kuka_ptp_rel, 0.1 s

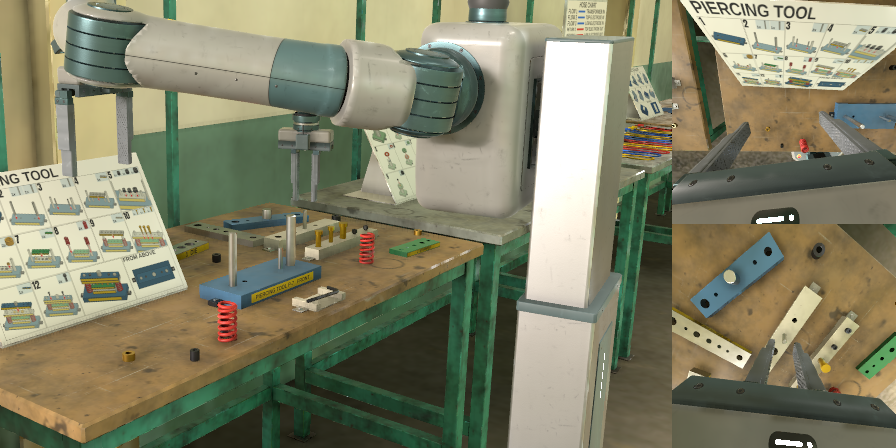R joints 76 59 -81 85 -97 86 -80, 633 -468 110, 0 0 -100, -96 -27 0, 34. L joints 100 41 -90 92 98 -97 51, 648 257 300, 0 0 -100, 0 -100 0, 128. Torso joints 742. Base. Camera -373 1412 579, 43 -87 -24, -90 -44 3

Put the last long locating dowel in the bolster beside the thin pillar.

R: PTP_REL {A1 -0.45, A2 -0.14, A3 -0.11, A4 -0.19, A5 -0.21, A6 -0.52, A7 -0.03}
